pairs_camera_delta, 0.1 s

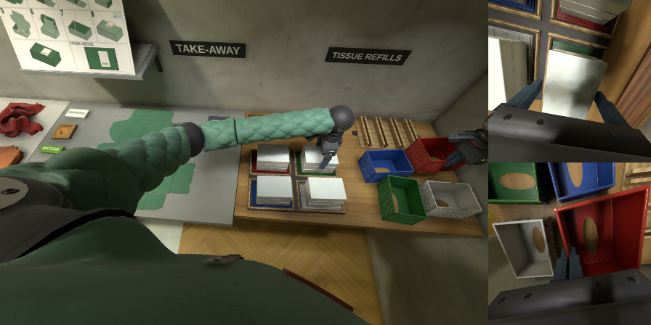R 753 1 802, 1 53 85, -5 -85 53, 2. L 311 -32 885, 0 53 85, 6 -85 53, 100. Base. Camera 825, -1 -53 -85

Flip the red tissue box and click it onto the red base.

R: position x=-16 y=-21 z=-40 rotation rx=+1.0 ry=-2.7 rz=+3.4 grip=-2 | L: position x=+1 y=-15 z=-24 rotation rx=-1.0 ry=+3.0 rz=-0.7 | base forward=+0 left=+0 turn_left=+0.0
